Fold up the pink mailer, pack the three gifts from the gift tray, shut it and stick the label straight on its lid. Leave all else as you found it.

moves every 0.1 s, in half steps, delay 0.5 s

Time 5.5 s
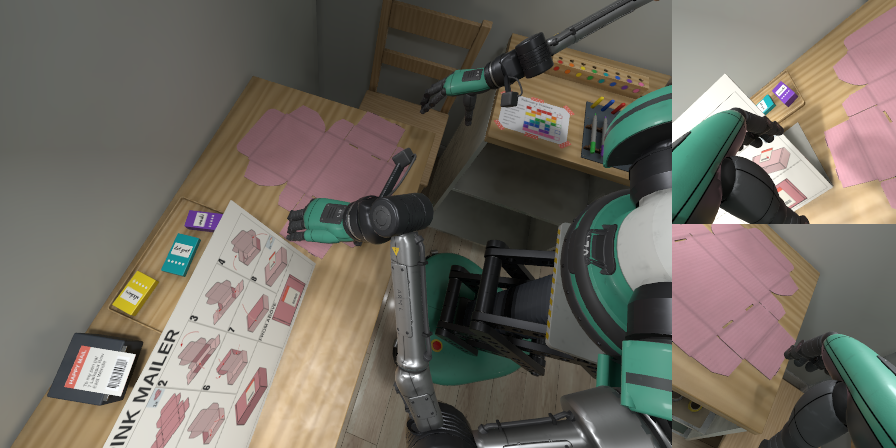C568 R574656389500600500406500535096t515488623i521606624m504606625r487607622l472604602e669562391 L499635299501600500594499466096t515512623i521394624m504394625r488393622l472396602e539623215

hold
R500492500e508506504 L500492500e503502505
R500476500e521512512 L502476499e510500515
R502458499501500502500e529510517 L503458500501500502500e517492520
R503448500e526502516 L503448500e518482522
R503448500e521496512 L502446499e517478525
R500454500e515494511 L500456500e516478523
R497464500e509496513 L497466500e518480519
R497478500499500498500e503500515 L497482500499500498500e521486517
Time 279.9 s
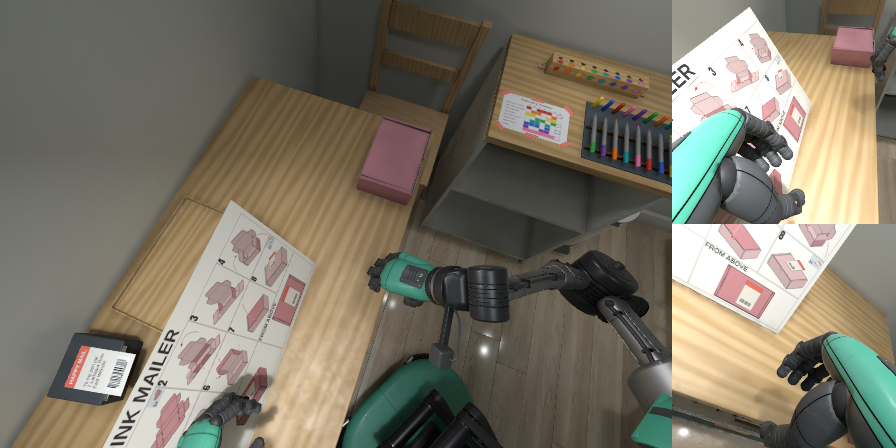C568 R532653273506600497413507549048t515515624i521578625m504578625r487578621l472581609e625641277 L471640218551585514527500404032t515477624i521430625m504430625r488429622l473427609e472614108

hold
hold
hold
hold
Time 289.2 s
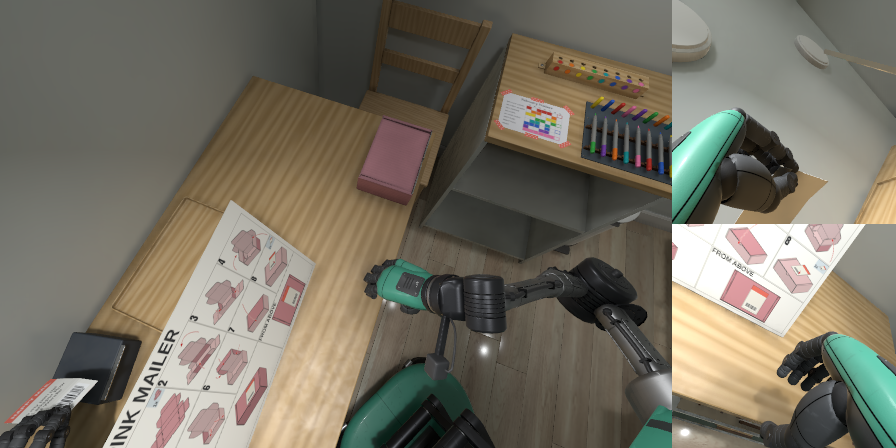C568 R530653270506600497413507549048t515515624i521578625m504578625r487578621l472581609e623641274 L398636221496548588502588453000t515459623i521447625m504449625r488449621l472450609e475650143

R515500521498496501500t500497500i500503500m500503500r500504501l501503500 L517478510502504503500
R531500544498494501500t500491500i500509500m500508500r500509501l501509500 L532454521505508507500
R549502568497490502500t500486500i500514500m500514500r500514500l500512499 L549430534506512508500
R559504583495488503500t500483500i500516500m500517500r500516500l500513497 L559418541507516510500
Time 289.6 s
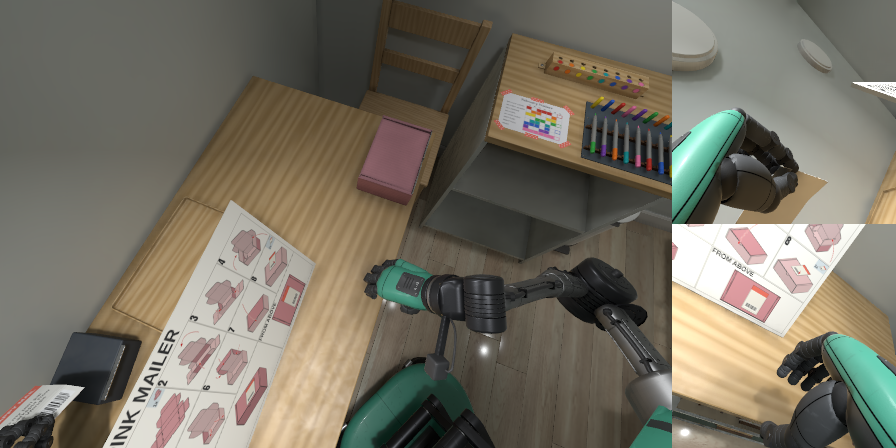C568 R530653270506600497413507549048t515515624i521578625m504578625r487578621l472581609e623641274 L398631220496547588502588453000t515459623i521447625m504449625r488449621l472450609e474648142

R565504591493486505500t500483500i500516500m500518500r500516500l500513495 L568416547505518511500
R566504593495486503500t500486499m500514500r500514500 L577424548505518511500
R568502594495486503500i500508499l500507496 L588442550505518511500e506504515
R566502593495486503500 L598462551504520509500
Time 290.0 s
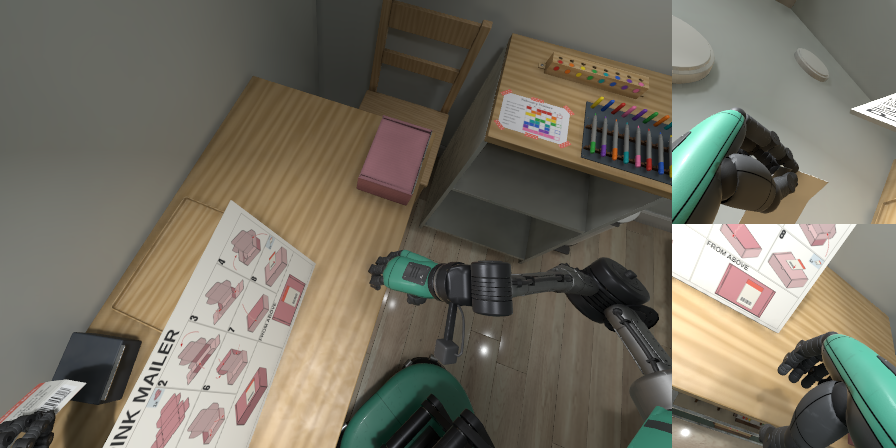C568 R534653276506600496412507546059t515510624i521584625m504584625r487584622l473588609e628640274 L403625223498545589498589455000t515459623i521447625m504449625r488449621l472450609e475649143

R566504593496486505500 L603478551504522509500
R565504594495486503500 L606486552504522509500
R557502600493484500500 L606490552504520509500
R545500601490482500500 L605492550503520508500
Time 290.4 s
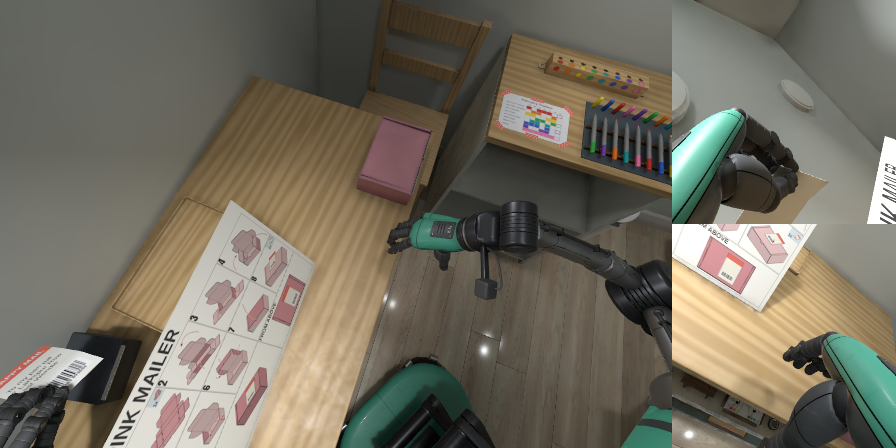C568 R549654295504600492407506537096t515490624i521603625m504604626r487604622l472602604e644635272 L418608233506542591485590459000t515459623i521447625m504449625r488449621l472450609e474648147

R522498592488480497500 L593498547502518506500
R499496584487478492500 L581502541503516505500
R488494575487478489500 L578510540502512503500
R491494566491482491500 L584524548498510501500e524520513
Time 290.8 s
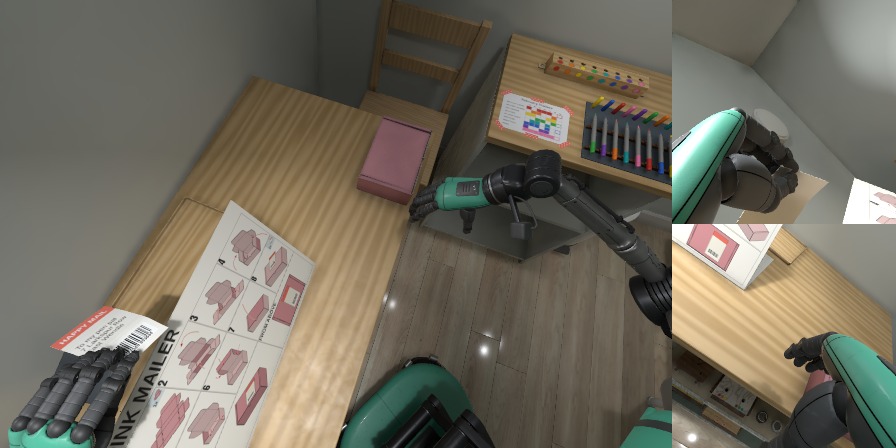C568 R563655315502599488404505527096t515488623i521606624m504606626r487606622l472604602e651631270 L441603244517540590473590465000t515459623i521447625m504449625r488449621l472450609e477651151

R497494551495486493500 L593536554497510500500
R501496526 L596544554499508498500
L594548556499506498500
L594550556496506498500
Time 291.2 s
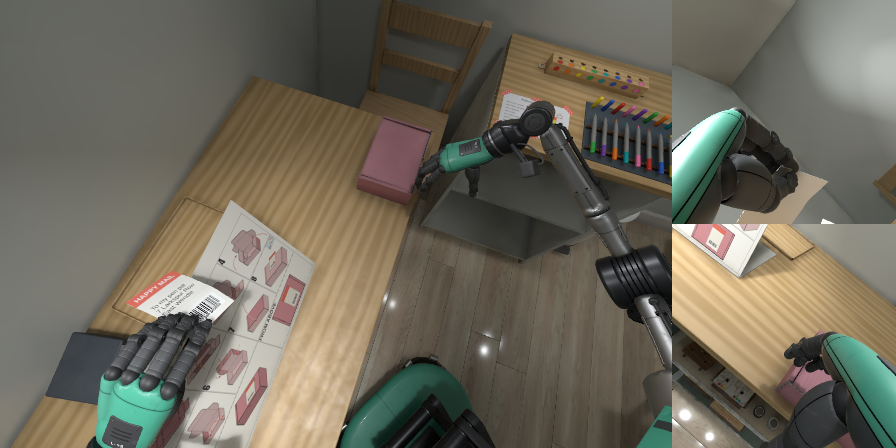C568 R567655334507597478401510511096t515488623i521606624m504606626r487606622l472604602e635629277 L461603253526540588465589470000t515459623i521447625m504449625r488449621l472450609e482654156

L594550556496508498500e532518514
L591552555498506497500e520510508
L591552555498506497500e510504503
L593552554496506498500e510500510
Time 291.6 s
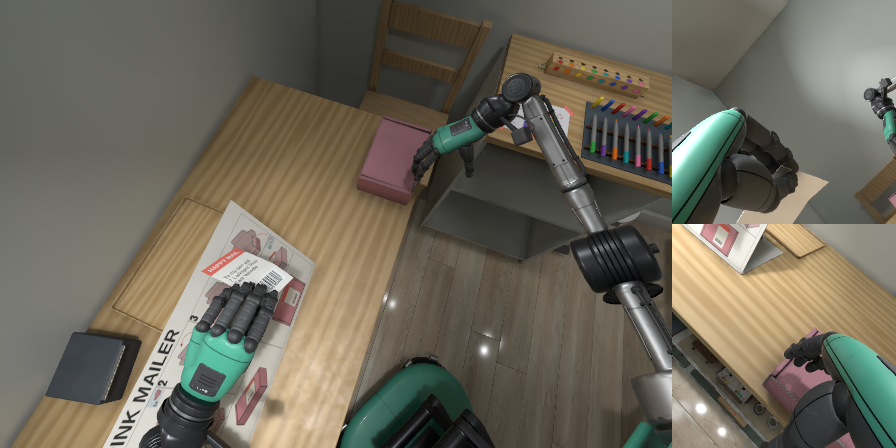C568 R567654342512596475401513503096t515488623i521606624m504606626r487606622l472604602e617619282 L480612265531541586464588471000t515459623i521447625m504449625r488449621l472450609e488659160

L594552556496506498500e502494516
L592550557498506497500e496490522
L590552556498506497500e501488529
L588552555496506498500e522496538
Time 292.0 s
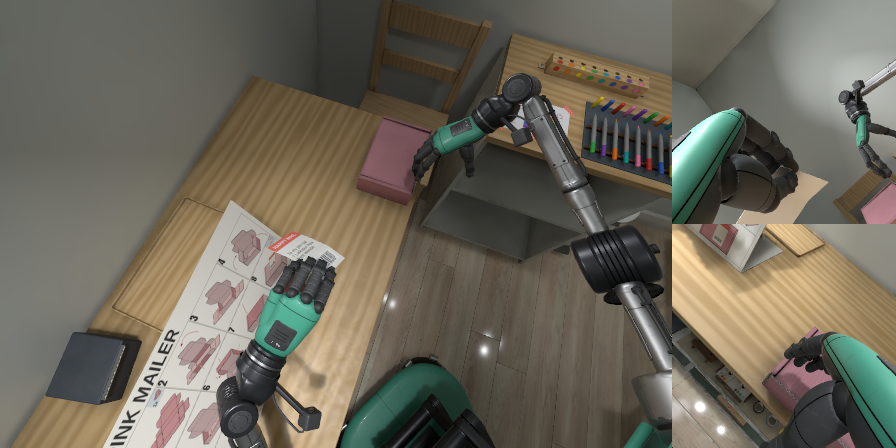C568 R567654343512596475401514503096t515488623i521606624m504606626r487606622l472604602e617619282 L501623277536543583464588470000t515459623i521447625m504449625r488449621l472450609e495663162

L583546551497506500500e540502542
L568536540499504498500
L547524528499502498500
L524512513
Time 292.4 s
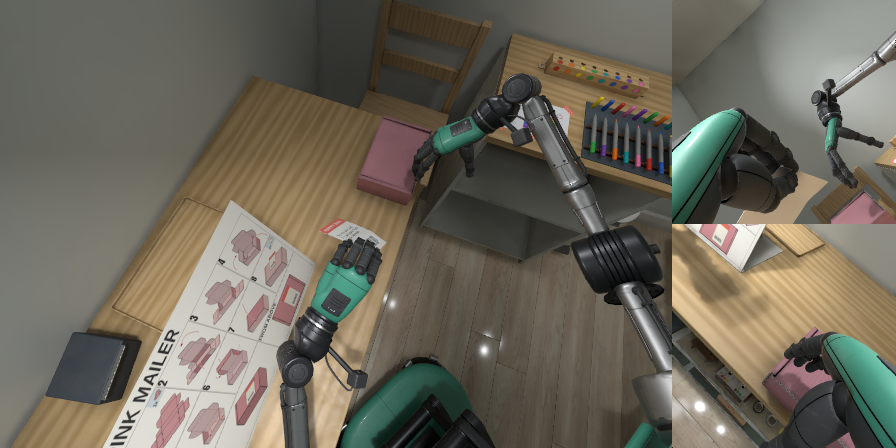C568 R567654342513596475401514503096t515488623i521606624m504606626r487606622l472604602e617619282 L521634289541544580464588470000t515459623i521447625m504449625r488449621l472450609e496662166

Lt502491497i499509496
hold
hold
L500500500
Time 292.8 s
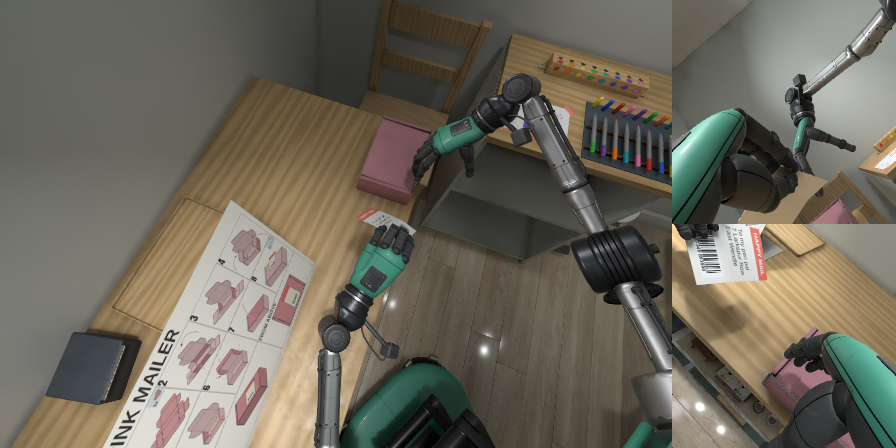C568 R567654343513596475401514503096t515488623i521606624m504606626r487606622l472604602e617619282 L537643298544545578464588470000t515459623i521447625m504449625r488449621l472450609e503662174

hold
R502498499
hold
hold
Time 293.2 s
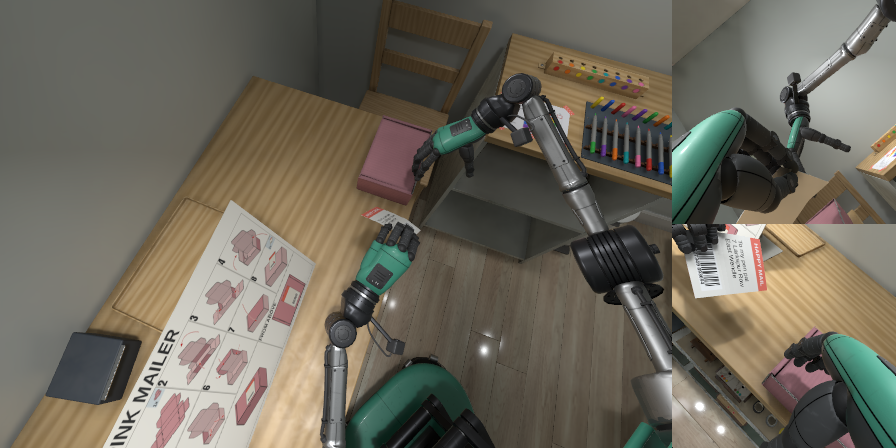C568 R567654342513596475401514503096t515488623i521606624m504606626r487606622l472604602e617619282 L539644299544545578464588469000t515459623i521448625m504449625r488449621l472450609e505662175

R501500502
hold
hold
hold
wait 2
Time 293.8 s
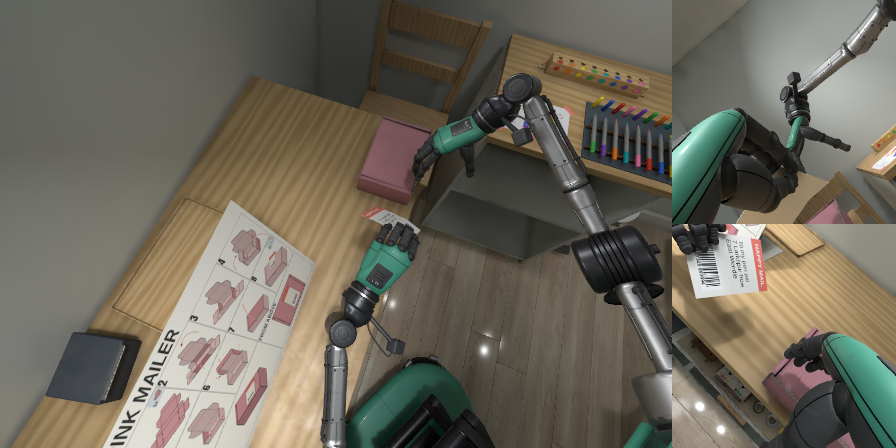C568 R567654342513596475401514503096t515488623i521606624m504606626r487606622l472604602e617619282 L539644299544545578464588469000t515459623i521448625m504449625r488449621l472450609e505662175

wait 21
B500496501
B501489504
B503481508
B504472511
B505463514
B507456517
B508450519
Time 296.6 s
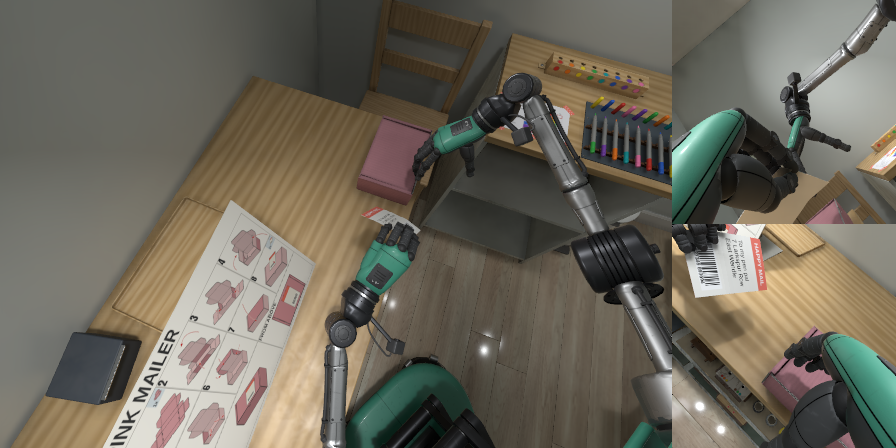C568 R567654343513596475401514503096t515488623i521606624m504606626r487606622l472604602e617619283 L539644299544545578464588469000t515459623i521448625m504449625r488449621l472450609e506662176

B508445521
B509441523
B510438525
B510435525
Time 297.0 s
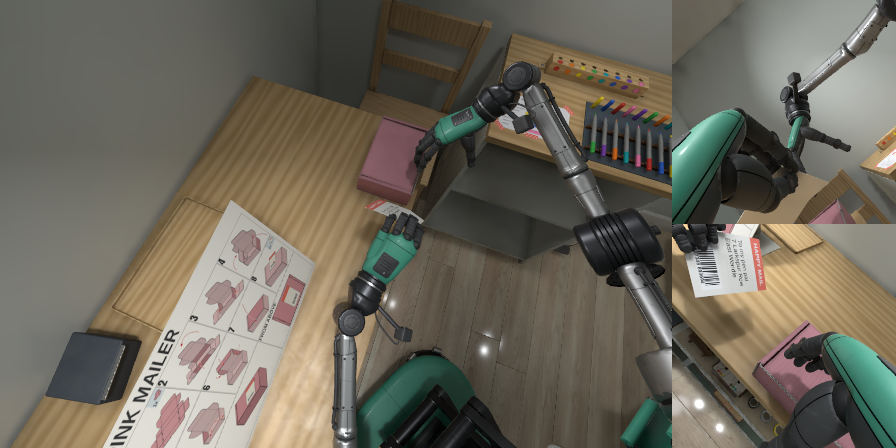C568 R569654350514596476401514500096t515488623i521606624m504606626r487606622l472604602e621619292 L542644306542545579465588468000t515459623i521448625m504449625r488449621l472450609e513662182

B510435525
B510436525
B509438525
B509441523
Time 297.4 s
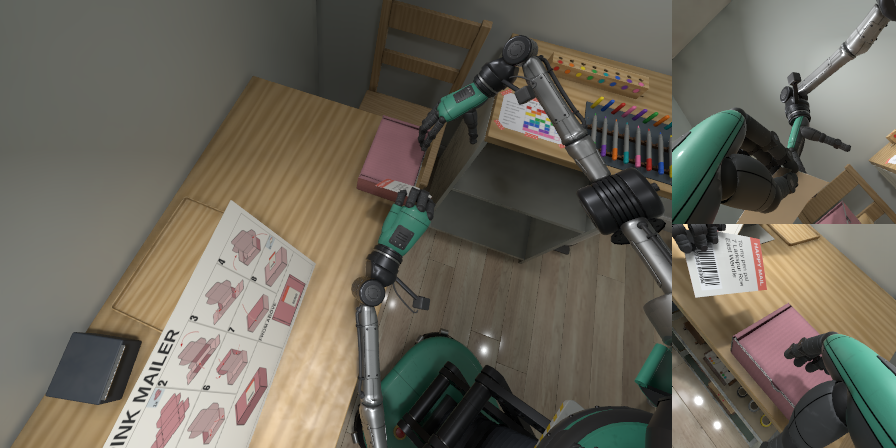C568 R573654367515596477401514494096t515488623i521606624m504606626r487606622l472604602e628619312 L549644321537545581467588466000t515459623i521448625m504449625r488449621l472450609e527662195

B508446521
B507451519
B506457517
B505465514
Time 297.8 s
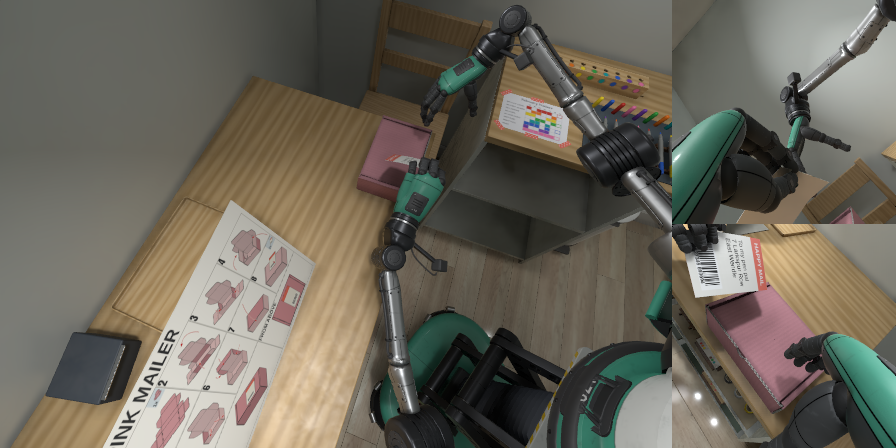C568 R576654387516596478402514486096t515488623i521606624m504606626r487606622l472604602e635619336 L556644340531545584470588464000t515459623i521448625m504449625r488449621l472450609e543662212

B504473510
R498496494 B503482507
B502491504
hold
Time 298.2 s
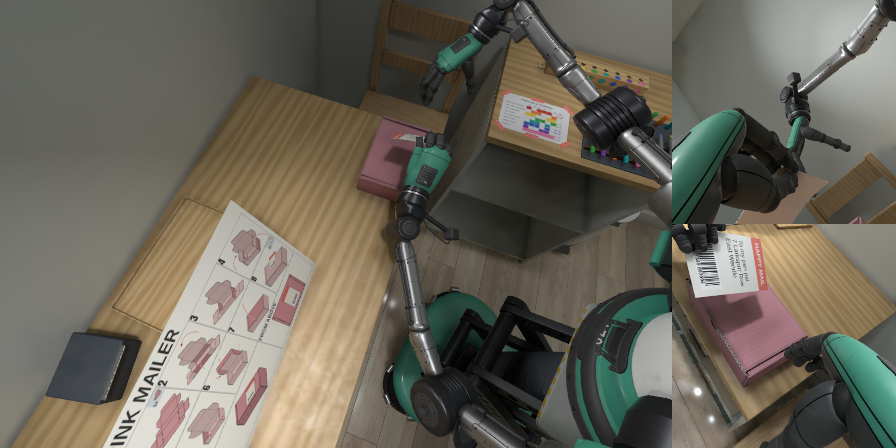C568 R578654404518596479403514480096t515488623i521606624m504606626r487606622l472604602e640619357 L560644356525545586472588462000t515459623i521448625m504449625r488449621l472450609e556662227

hold
hold
hold
hold
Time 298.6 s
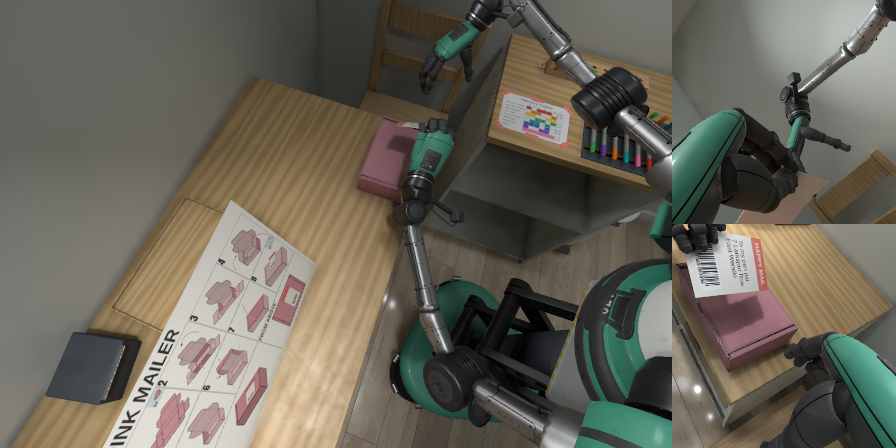C568 R578654413518596479404513477096t515488623i521606624m504606626r487606622l472604602e642619368 L562644364522545586474588461000t515459623i521448625m504449625r488449621l472450609e562662235

hold
hold
hold
hold
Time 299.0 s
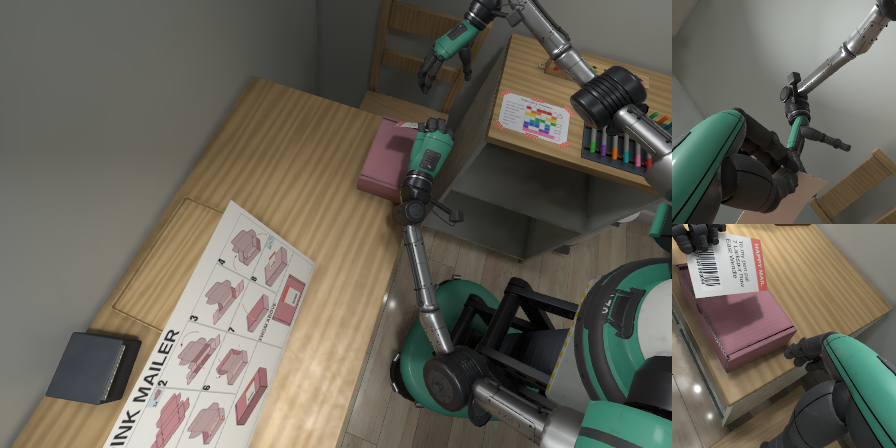C568 R577654413519596480404514477096t515488623i521606624m504606626r487606622l472604602e642619368 L562644364522545587474588461000t515459623i521448625m504449625r488449621l472450609e562662235

hold
hold
hold
hold
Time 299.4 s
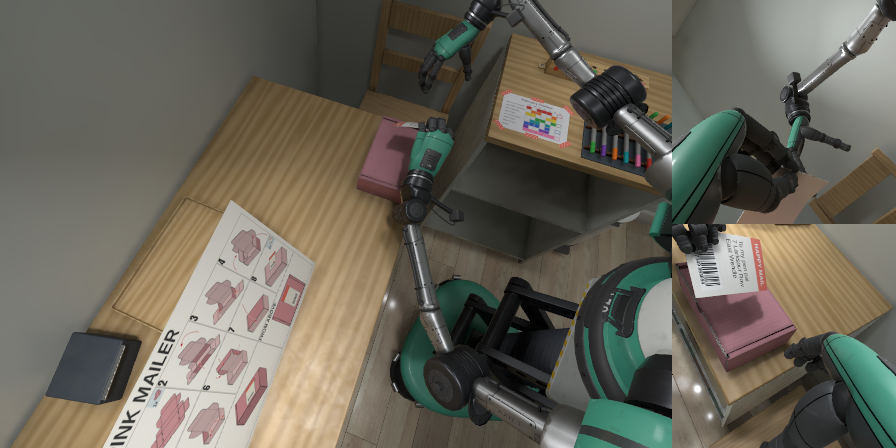C568 R578654413519596480404514477096t515488623i521606624m504606626r487606622l472604602e642619368 L562644364522545587474588461000t515459623i521448625m504449625r488449621l472450609e562662236

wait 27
R487502481 L487520500
R474504458 L473542502
R462508444 L469552503500498500500
R457508437 L471548502
R454510432500498500500 L482542502
R455510429 L491536503
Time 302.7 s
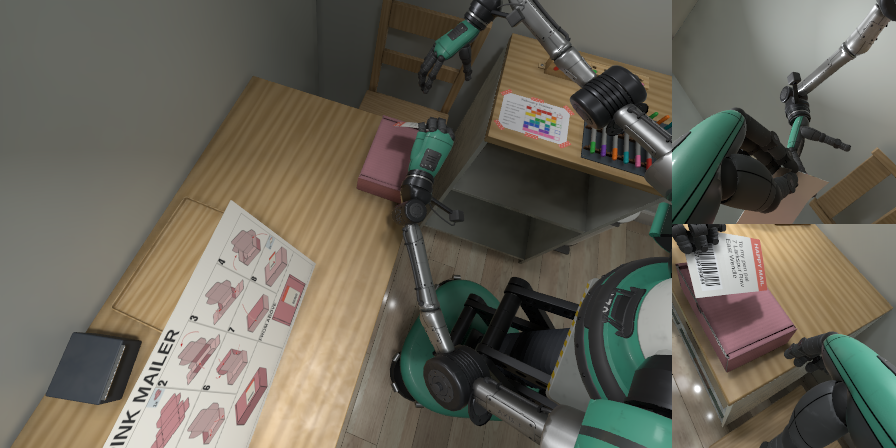C568 R577654413519596480404514477096t515488623i521606624m504606626r487606622l472604602e642619368 L562644364522545587474588461000t515459623i521448625m504449625r488449621l472450609e562662236

R455508431 L496532501e503500503
R457508435 L499526503e498498501
R461508442 L498516501
R469506456
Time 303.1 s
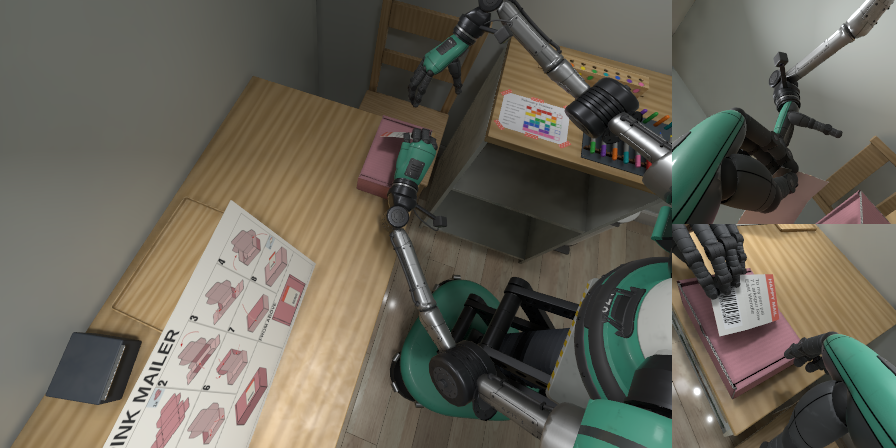C568 R569656401519596480404514476096t515488623i521606624m504606626r487606622l472604602e643625367 L555655365521545587474588461000t515459623i521448625m504449625r488449621l472450609e565663237

R483502477
R495500491
hold
hold
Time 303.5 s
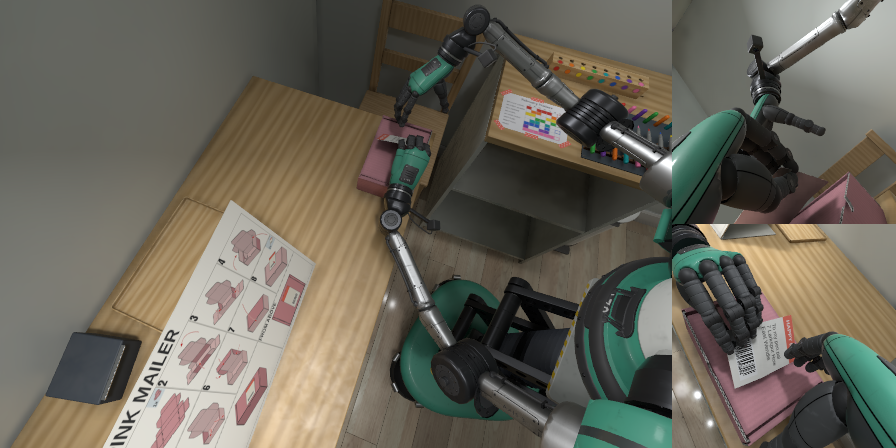C568 R559658387519596480404514476096t515488623i521606624m504606626r487606622l472604602e641630365 L554661365521545587474588461000t515459623i521448625m504449625r488449621l472450609e567663238

hold
hold
hold
hold
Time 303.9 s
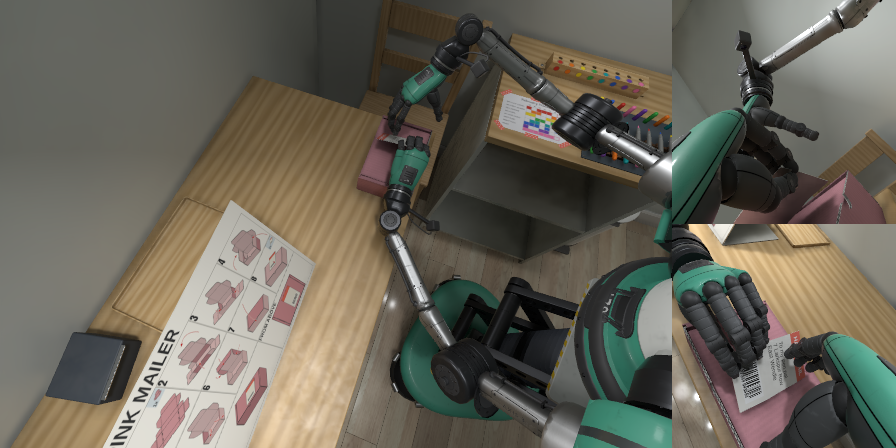C568 R556658382519596480404514476096t515488623i521606624m504606626r487606622l472604602e640632364 L554662365521545587474588461000t515459623i521448625m504449625r488449621l472450609e567663239

hold
hold
hold
hold
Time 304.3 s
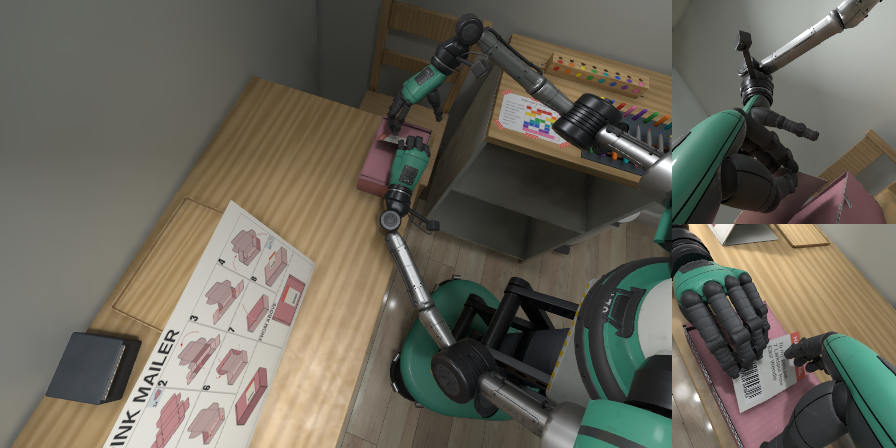C568 R556658382519596480404514476096t515488623i521606624m504606626r487606622l472604602e640632364 L554662365521545587474588461000t515459623i521448625m504449625r488449621l472450609e567663239

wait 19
R503516501 L502502499
R503530503 L500504500e493498498
R503532501 L500506500e489496498
R500524500 L498504501e489494498
R500518500 L496502501
R500516500 L496502501
R500518500 L496504501
R500518500 L496504501t501491497m501504498
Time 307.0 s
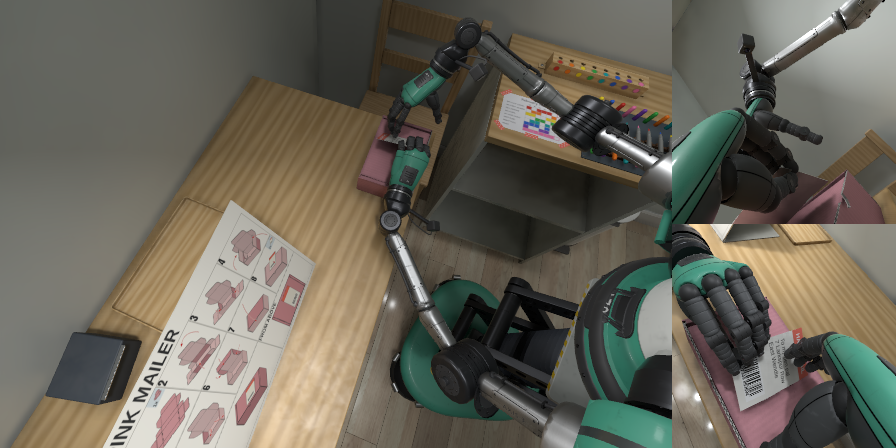C568 R556662383519596480404514476096t515488623i521606624m504606626r487606622l472604602e640633363 L555662365521545587474588461000t515459623i521448625m504449625r488449621l472450609e566663238

hold
hold
hold
hold
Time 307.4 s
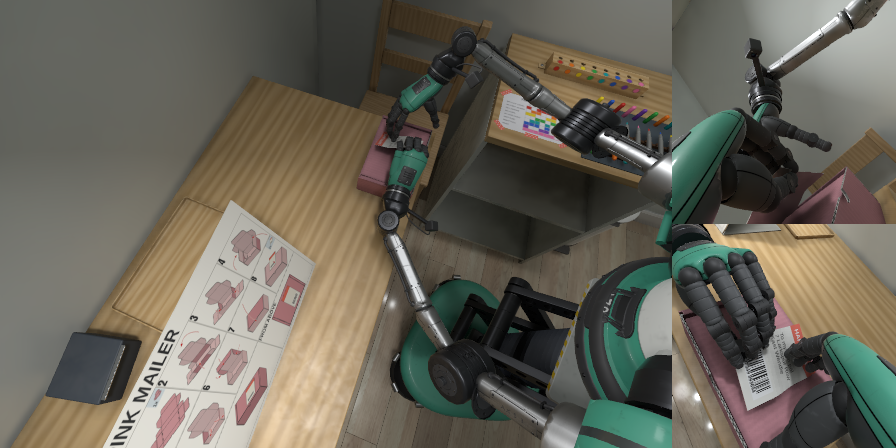C568 R556666383519596480404514476096t515488623i521606624m504606626r487606622l472604602e641634363 L554663365521545587474588461000t515459623i521448625m504449625r488449621l472450609e565662238

R500500500
hold
hold
hold
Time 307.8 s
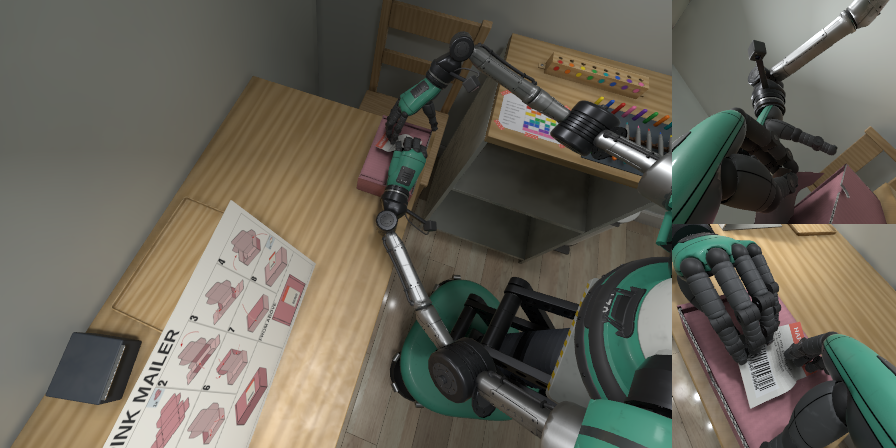C568 R556669383519596480404514476096t515488623i521606624m504606626r487606622l472604602e641635362 L553664366521545587474588461000t515459623i521448625m504449625r488449621l472450609e565662239

hold
hold
Rm500501499
hold
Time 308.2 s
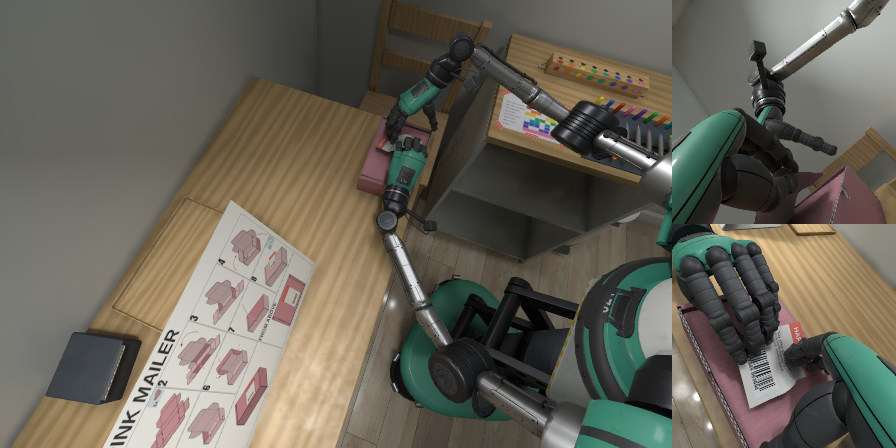C568 R556669383519596480404514476096t515488623i521606624m504606626r487606622l472604602e641635362 L553664366521545587474588461000t515459623i521448625m504449625r488449621l472450609e565662239

hold
hold
hold
Rm500500501
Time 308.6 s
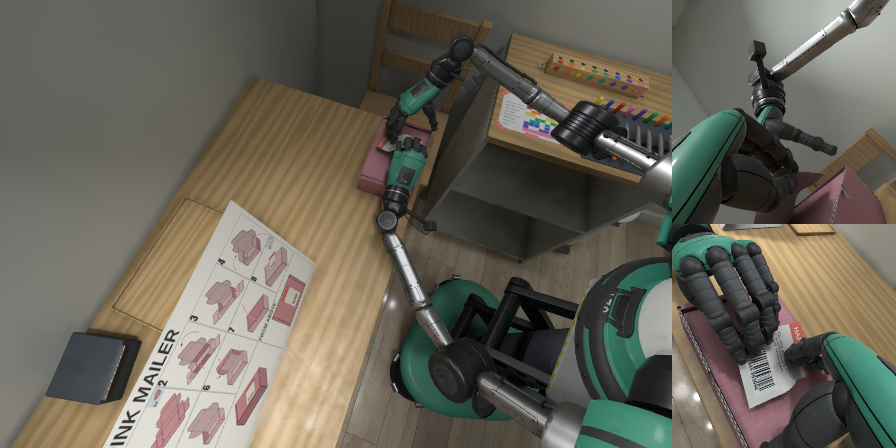C568 R556669383519596480404514476096t515488623i521606624m504606626r487606622l472604602e641635362 L553664366521545587474588461000t515459623i521448625m504449625r488449621l472450609e565662239

hold
hold
hold
Rm500499500
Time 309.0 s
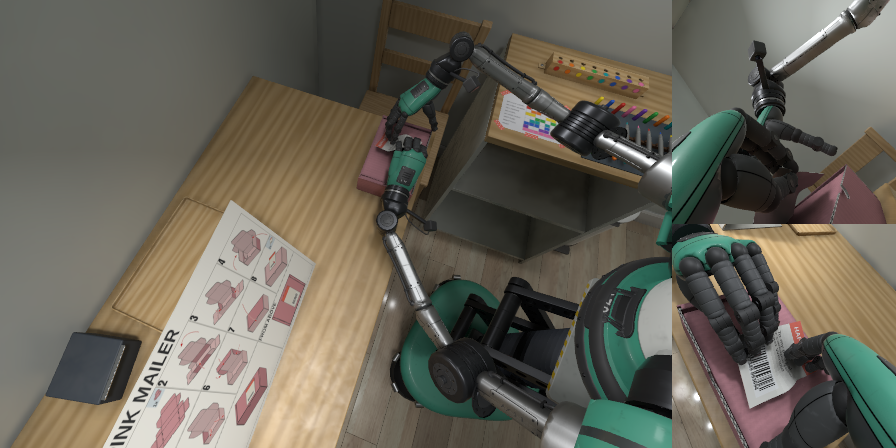C568 R556669383519596480404514476096t515488623i521606624m504607625r487606622l472604602e641635362 L553664366521545587474588461000t515459623i521448625m504449625r488449621l472450609e565662239

hold
Rm499499500
hold
hold
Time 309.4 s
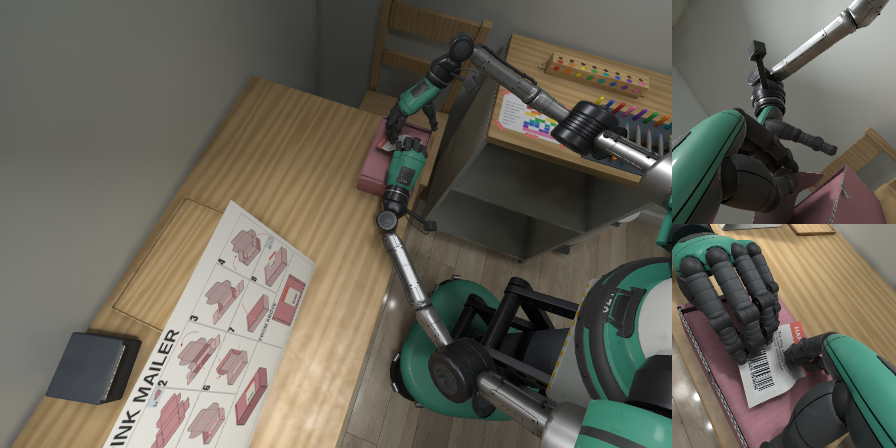C568 R556669383519596480404514476096t515488623i521606624m504607626r487606622l472604602e641635362 L553664366521545587474588461000t515459623i521448625m504449625r488449621l472450609e565662239

hold
Rm500501500
hold
hold
hold
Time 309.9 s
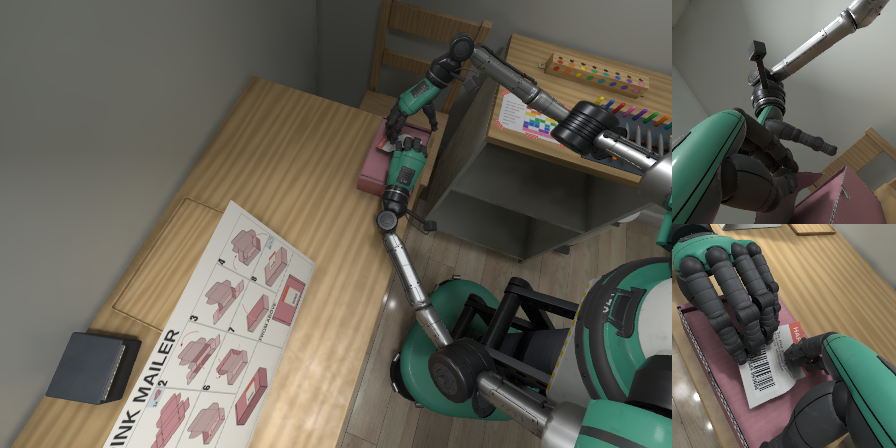C568 R556669383519596480404514476096t515488623i521606624m504606625r487606622l472604602e641635362 L553664366521545587474588461000t515459623i521448625m504449625r488449621l472450609e565662239

Rm501500499
hold
hold
hold
Rm499500501
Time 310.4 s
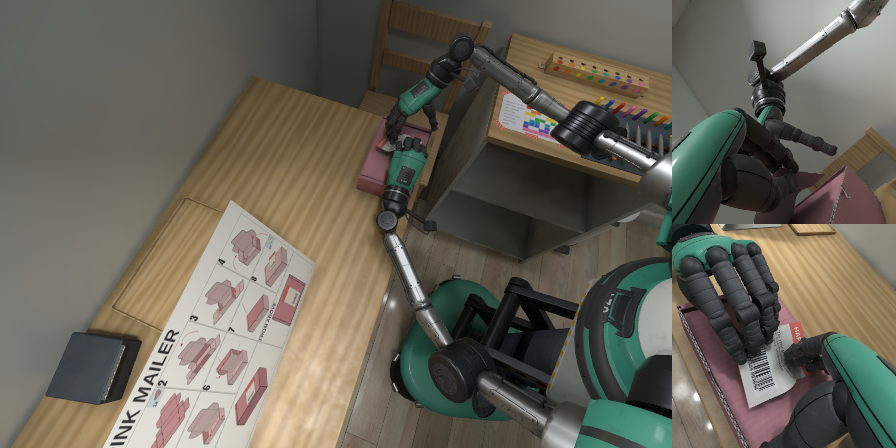C568 R556669383519596480404514476096t515488623i521606624m504607626r487606622l472604602e641635362 L553664366521545587474588461000t515459623i521448625m504449625r488449621l472450609e565662239

hold
hold
hold
hold
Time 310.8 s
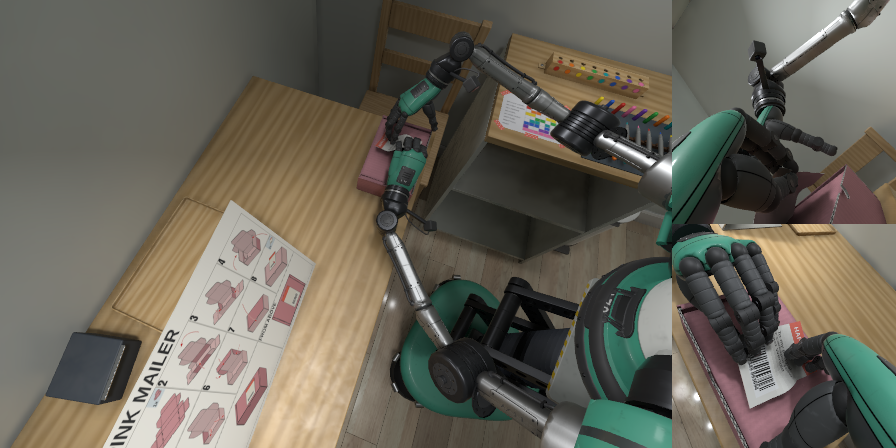C568 R556669383519596480404514476096t515488623i521606624m505606625r487606622l472604602e641635362 L553664366521545587474588461000t515459623i521448625m504449625r488449621l472450609e565662239

hold
hold
hold
Lt502490497m500503499
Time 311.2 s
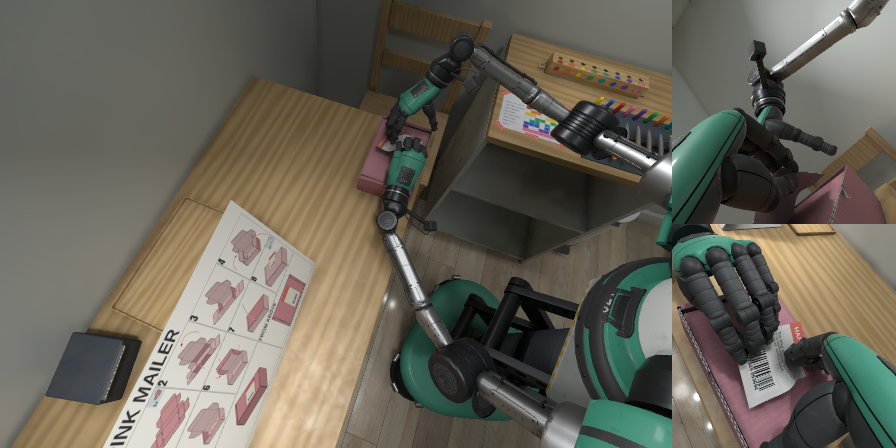C568 R556669383519596480404514476096t515488623i521606624m504607626r487606622l472604602e641635362 L553664366521545587474588461000t515459623i521448625m504449625r488449621l472450609e565662239

hold
Rm500500499
hold
hold
hold
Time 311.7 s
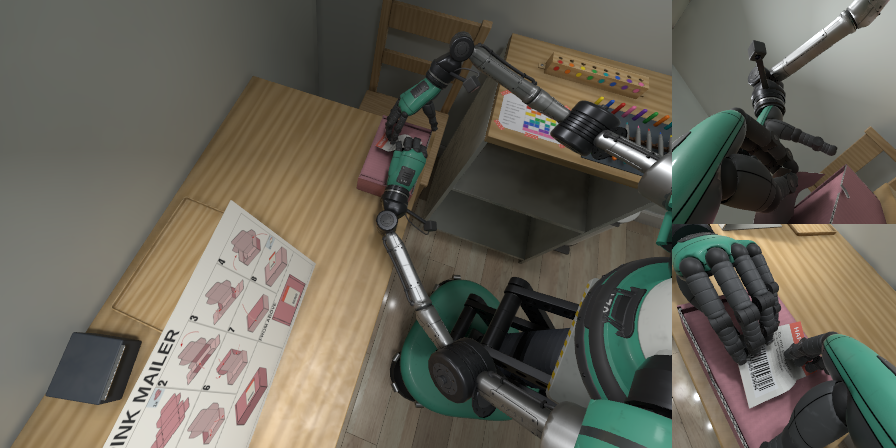C568 R556669383519596480404514476096t515488623i521606624m504606626r487606622l472604602e641635362 L553664366521545587474588461000t515459623i521448625m504449625r488449621l472450609e565662239

Rm500500501
hold
hold
hold
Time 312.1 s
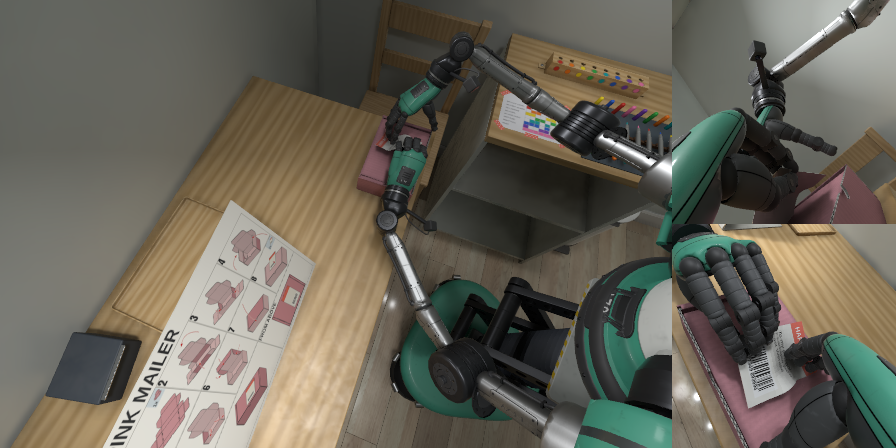C568 R556669383519596480404514476096t515488623i521606624m504606625r487606622l472604602e641635362 L553664366521545587474588461000t515459624i521448625m504449626r488449621l472450609e565662239

hold
hold
hold
hold
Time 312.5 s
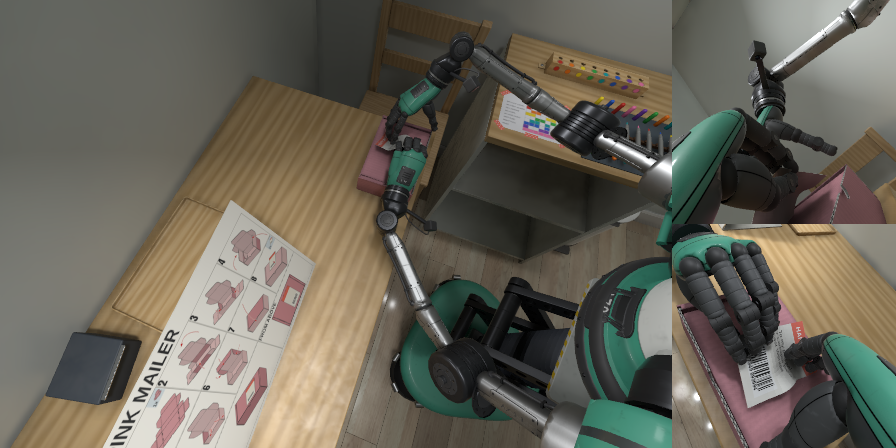C568 R556669383519596480404514476096t515488623i521606624m504606625r487606622l472604602e641635362 L553664366521545587474588461000t515459624i521448625m504449626r488449621l472450609e565662239

Rm500500499
hold
hold
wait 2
Rm500500501
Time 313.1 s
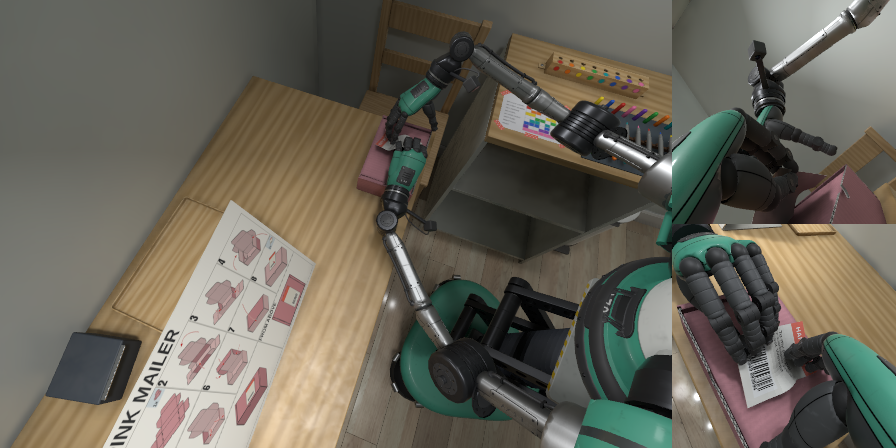C568 R556669383519596480404514476096t515488623i521606624m504606626r487606622l472604602e641635362 L553664366521545587474588461000t515459624i521448625m504449626r488449621l472450609e565662239

hold
hold
hold
hold
hold
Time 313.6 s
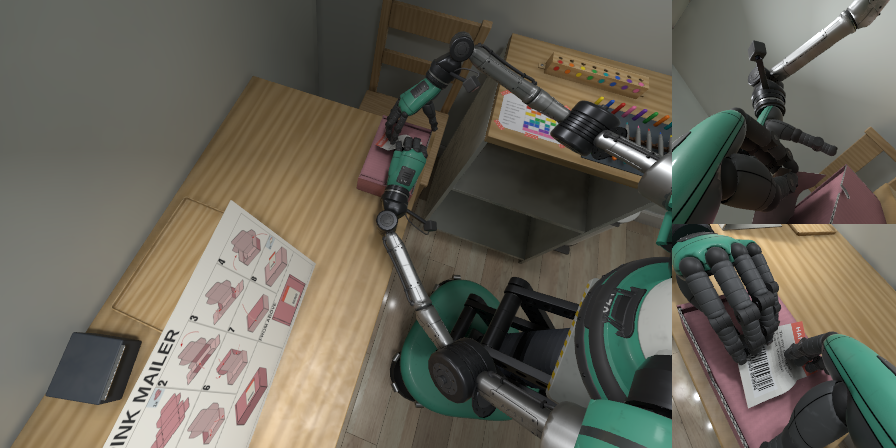C568 R556669383519596480404514476096t515488623i521606624m504606625r487606622l472604602e641635362 L553664366521545587474588461000t515459624i521448625m504449626r488449621l472450609e565662239

hold
hold
hold
Rm500500499
hold
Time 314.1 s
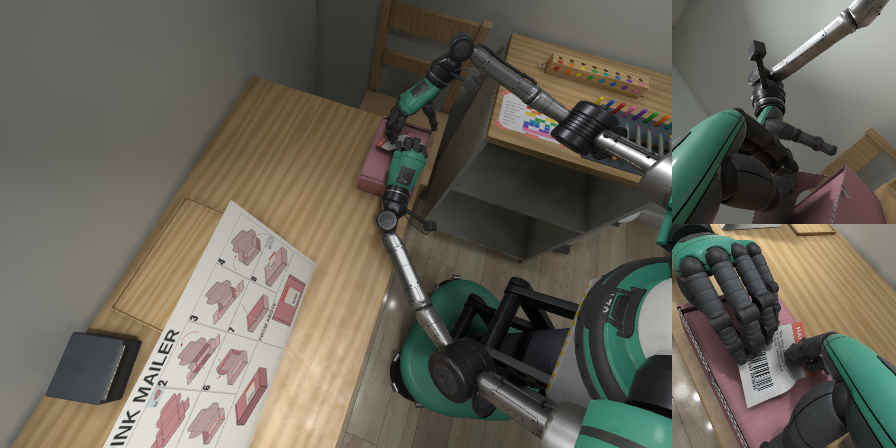C568 R556669383519596480404514476096t515488623i521606624m504606626r487606622l472604602e641635362 L553664366521545587474588461000t515459624i521448625m504449626r488449621l472450609e565662239

hold
Lt502491497i499507497m500504498r500502499
hold
Rm500500501
hold
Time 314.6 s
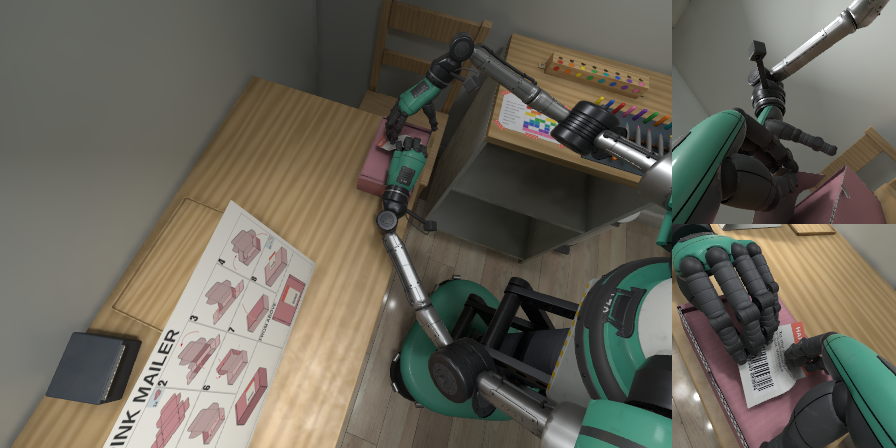C568 R556669383519596480404514476096t515488623i521606624m504606625r487606622l472604602e641635362 L553664366521545587474588461000t515459624i521448625m504449626r488449621l472450609e565662239

hold
R501500502500496500500 L501500502501496502500
R498500505500490500500 L504500505501492502500
R495498508500486500500 L505500509500488500500
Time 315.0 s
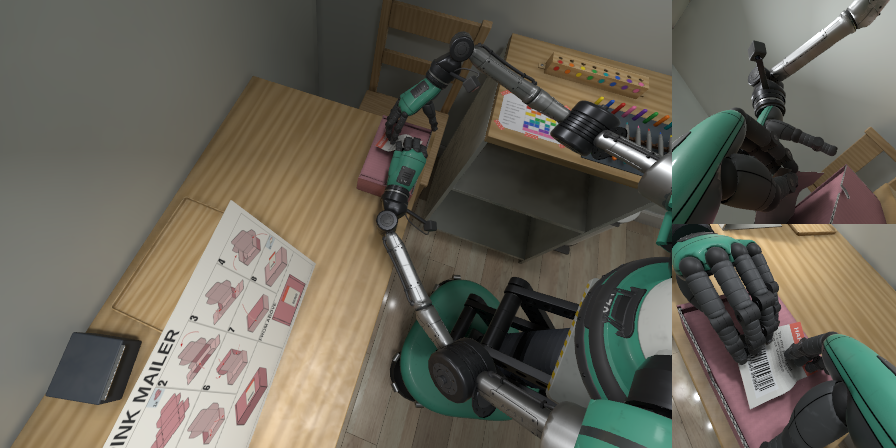C568 R556669383519596480404514476096t515488623i521606624m504606625r487606622l472604602e641635362 L553664366521545587474588461000t515459624i521448625m504449625r488450620l472450609e565662239

R495498510500484500500 L507498512500484500500e509508495
R496500512500486500500 L507498512500484500500e506508493
R495500510500486500500 L506498511500486500500e507506495
R496500508500490500500 L503498508500490500500e505504496
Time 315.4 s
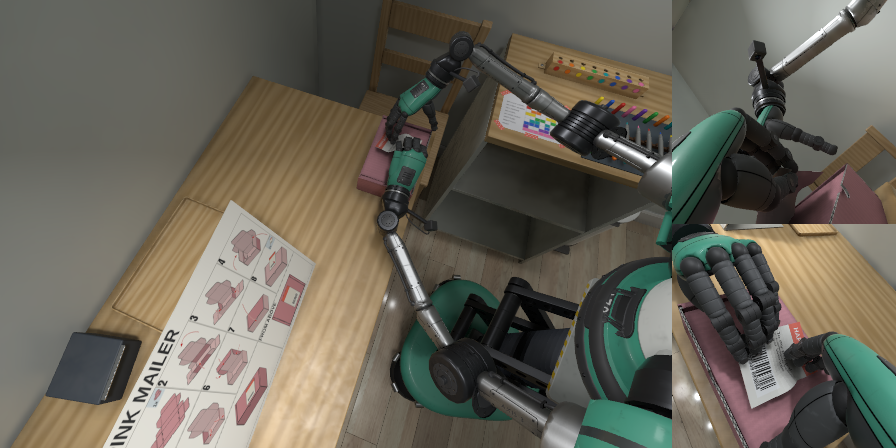C568 R556669383519596481404514474096t515488623i521606624m504606626r487606622l472604602e641635362 L553664366519545587474588460000t515459624i521448625m504449625r488450620l472450609e565662239

L501498502e502502499
Le499502498
hold
hold
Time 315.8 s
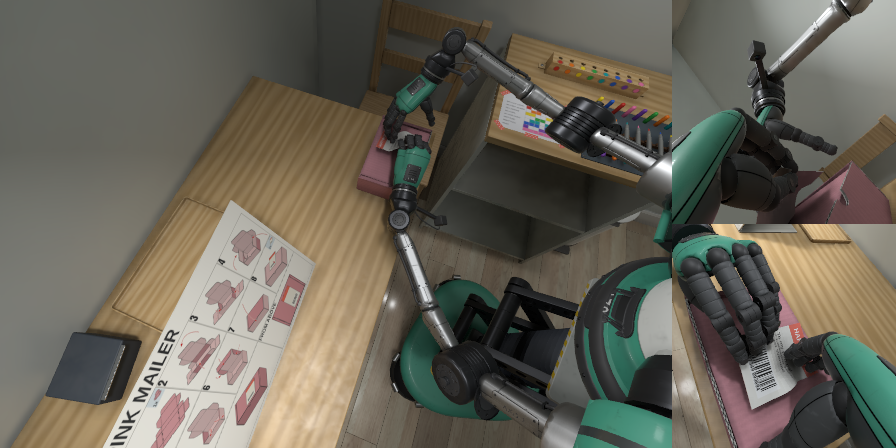C568 R555669386521596482408514464096t515488623i521606624m504606626r487606622l472604602e636632362 L554664369510545589479588458000t515459624i521448625m504449625r488450620l472450609e567664238

hold
hold
Rm500500499
hold
